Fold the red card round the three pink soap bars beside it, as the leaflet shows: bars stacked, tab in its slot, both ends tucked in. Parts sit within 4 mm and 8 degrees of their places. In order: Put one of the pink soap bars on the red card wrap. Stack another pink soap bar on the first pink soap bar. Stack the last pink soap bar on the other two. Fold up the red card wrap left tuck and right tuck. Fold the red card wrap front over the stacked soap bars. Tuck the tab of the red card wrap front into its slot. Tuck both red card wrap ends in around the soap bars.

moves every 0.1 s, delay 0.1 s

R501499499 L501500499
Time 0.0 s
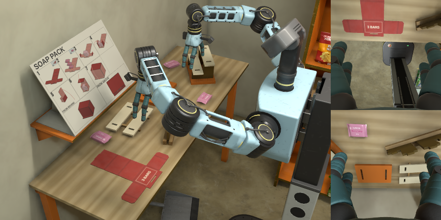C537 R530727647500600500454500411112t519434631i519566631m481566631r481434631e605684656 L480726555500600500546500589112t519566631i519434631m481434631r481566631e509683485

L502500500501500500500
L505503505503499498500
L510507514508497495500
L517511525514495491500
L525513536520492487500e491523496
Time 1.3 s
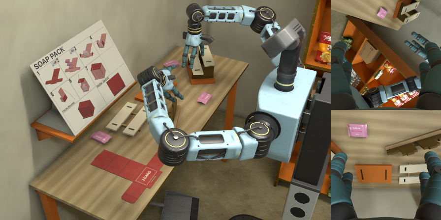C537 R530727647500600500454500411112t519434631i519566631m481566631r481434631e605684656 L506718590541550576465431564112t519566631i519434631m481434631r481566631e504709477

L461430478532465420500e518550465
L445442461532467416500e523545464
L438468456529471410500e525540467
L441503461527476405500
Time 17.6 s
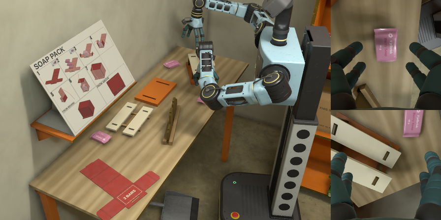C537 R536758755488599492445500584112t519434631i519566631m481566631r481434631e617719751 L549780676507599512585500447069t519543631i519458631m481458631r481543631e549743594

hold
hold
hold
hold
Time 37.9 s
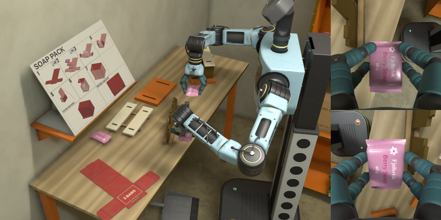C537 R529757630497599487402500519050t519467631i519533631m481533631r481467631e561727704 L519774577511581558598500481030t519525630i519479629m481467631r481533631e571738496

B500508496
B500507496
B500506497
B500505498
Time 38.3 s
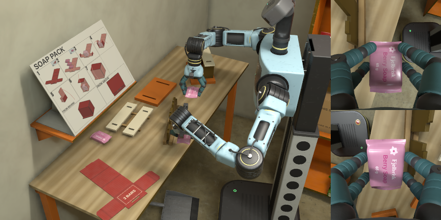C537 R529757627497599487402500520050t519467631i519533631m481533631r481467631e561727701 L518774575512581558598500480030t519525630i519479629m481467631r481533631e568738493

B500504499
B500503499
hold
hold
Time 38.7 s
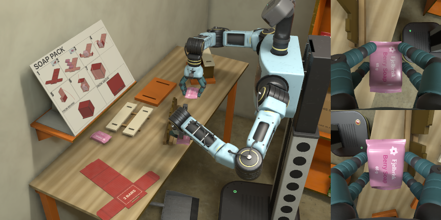C537 R528757626497599487402500521050t519467631i519533631m481533631r481467631e561727699 L518774574512581558598500479030t519525630i519479629m481467631r481533631e568738491

B500501500
B500502499
B501504498
B501505498
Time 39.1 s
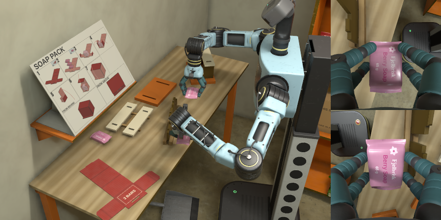C537 R528757626497599487402500521050t519467631i519533631m481533631r481467631e561727699 L518774573512581558598500479030t519525630i519479629m481467631r481533631e567738491

B500506498
B500507497
B500508496
B501509496
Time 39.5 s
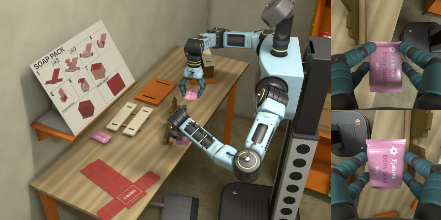C537 R528757624497599487402500522050t519467631i519533631m481533631r481467631e561727697 L517774572513581558598500478030t519525630i519479629m481467631r481533631e566738489

B501509497
B500510496
B500510496
B501510495
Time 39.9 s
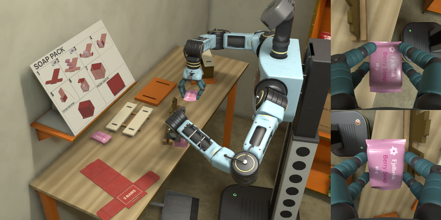C537 R527757621497599487403500523050t519467631i519533631m481533631r481467631e562727694 L515774569513581557597500477030t519525630i519479629m481467631r481533631e564738485

B501510496
B500511496
B500510496
B501510496
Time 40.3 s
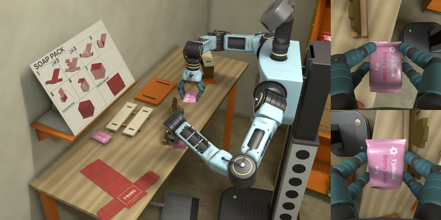C537 R526757618497599487403500524050t519467631i519533631m481533631r481467631e562727690 L513774566514581557597500476030t519525630i519479629m481467631r481533631e561738482

B501509496
B500508496
B500507497
B500507498
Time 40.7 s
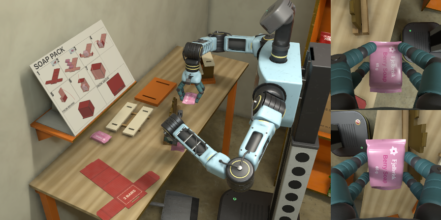C537 R525757615496599487403500525050t519467631i519533631m481533631r481467631e562727687 L512774563515581557597500475030t519525630i519479629m481467631r481533631e558738479

B500506498
B500504498
B500502498
B500501499
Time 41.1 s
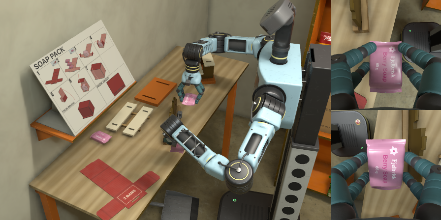C537 R525757613496599487403500526050t519467631i519533631m481533631r481467631e562727685 L512774562515581557597500474030t519525630i519479629m481467631r481533631e557738477

hold
B501501500
B501503499
B500504498
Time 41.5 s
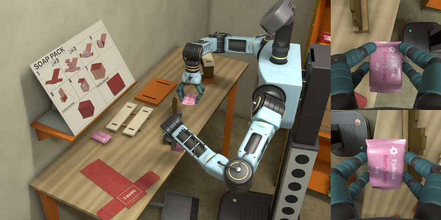C537 R525757614496599487403500526050t519467631i519533631m481533631r481467631e562727685 L512774562515581557597500474030t519525630i519479629m481467631r481533631e557738477

B500505498
B500506498
B500508497
B500509496
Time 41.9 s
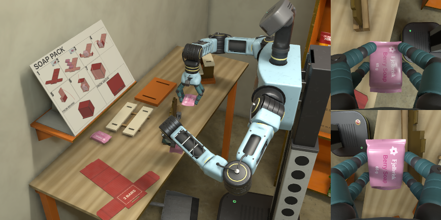C537 R525757612496599487404500527050t519467631i519533631m481533631r481467631e562727683 L511774560516581557596500474030t519525630i519479629m481467631r481533631e556738475

B501509496
B501509496
B501510496
B500511496
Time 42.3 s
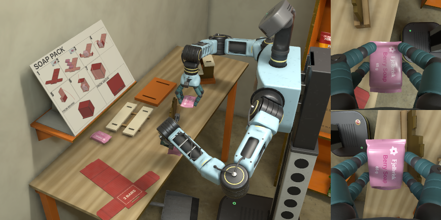C537 R523757609496599487404500528050t519467631i519533631m481533631r481467631e562727680 L509774558516581557596500472030t519525630i519479629m481467631r481533631e553738472

B500511496
B500510496
B501510496
B501509496
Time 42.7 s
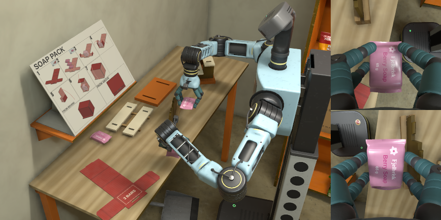C537 R523757606496599487404500529050t519467631i519533631m481533631r481467631e562727676 L507774554517581557596500471030t519525630i519479629m481467631r481533631e550738468

B501509496
B500508496
B500507497
B500506498
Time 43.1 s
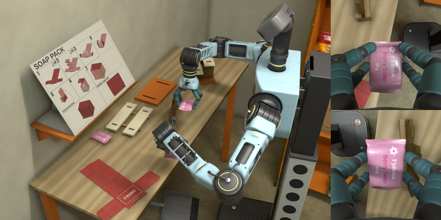C537 R522757603496599487405500530050t519467631i519533631m481533631r481467631e562727673 L506774552518581556595500470030t519525630i519479629m481467631r481533631e548738465

B500505498
B500504498
hold
hold
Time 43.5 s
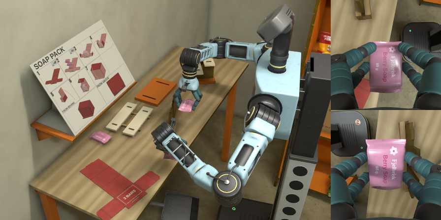C537 R521757602496599487405500531050t519467631i519533631m481533631r481467631e562727671 L505774551518581556595500469030t519525630i519479629m481467631r481533631e546738464

B500501500
B500502499
B500503498
B501504498
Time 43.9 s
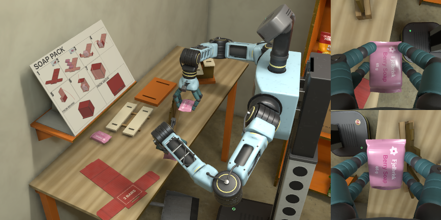C537 R521757602496599487405500531050t519467631i519533631m481533631r481467631e562727671 L505774551518581556595500469030t519525630i519479629m481467631r481533631e546738463

L501499500 B501506498
B500507497
B500508497
B500509497
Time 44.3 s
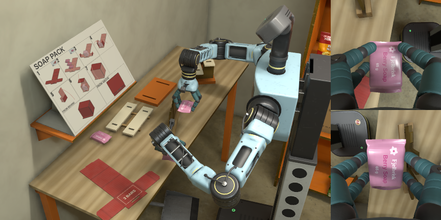C537 R520757600496599487405500532050t519467631i519533631m481533631r481467631e561727669 L504774549519581556595500468030t519525630i519479629m481467631r481533631e544738462

B501509496
B501509495
B500510496
B500511496
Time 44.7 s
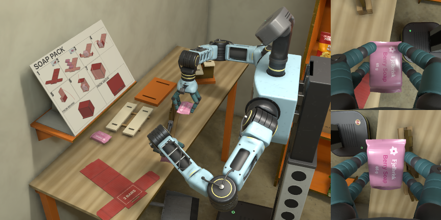C537 R519757597495599487406500533050t519467631i519533631m481533631r481467631e561727666 L502774547519581556594500467030t519525630i519479629m481467631r481533631e542738459

B501511496
B501510495
B500510496
B500509496
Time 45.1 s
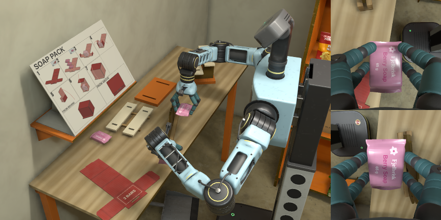C537 R518757594495599487406500534050t519467631i519533631m481533631r481467631e561727662 L500774544520581556594500466030t519525630i519479629m481467631r481533631e539738455

B501509496
B501508496
B500507497
B500506498
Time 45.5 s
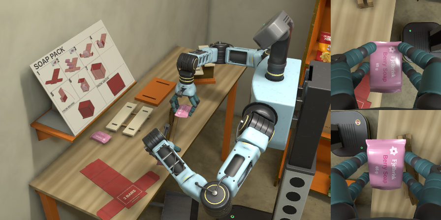C537 R517757592495599487406500535050t519467631i519533631m481533631r481467631e561727659 L499774542520581555594500465030t519525630i519479629m481467631r481533631e536738453

B500505498
B500504498
hold
B500501500
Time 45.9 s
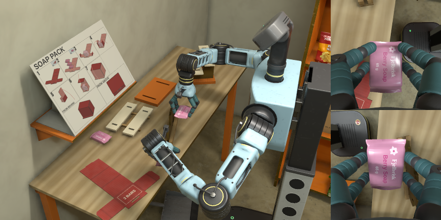C537 R517757590495599487407500536050t519467631i519533631m481533631r481467631e561727658 L498774540521581555593500464030t519525630i519479629m481467631r481533631e535738451

B500501500
B500502499
B500503499
B500504499
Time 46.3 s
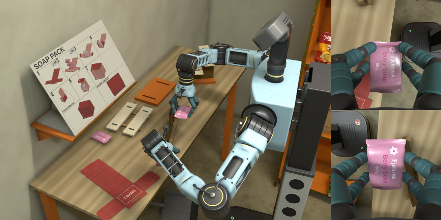C537 R517757590495599487407500536050t519467631i519533631m481533631r481467631e561727657 L498774540521581555593500464030t519525630i519479629m481467631r481533631e534738451

B501505498
B501506497
B500508497
B500509496
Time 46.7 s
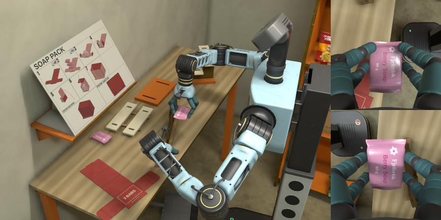C537 R516757589495599487407500536050t519467631i519533631m481533631r481467631e560727656 L497774539521581555593500464030t519525630i519479629m481467631r481533631e533738449

B501509496
B501509496
B500510496
B500510496
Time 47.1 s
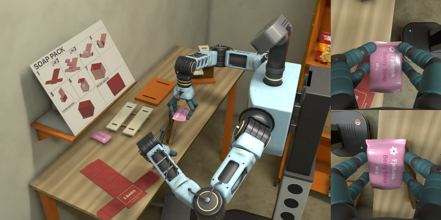C537 R515757586495599488407500537050t519467631i519533631m481533631r481467631e560727652 L495774536522581555593500463030t519525630i519479629m481467631r481533631e530738446

B501510496
B501511496
B500511495
B500510495
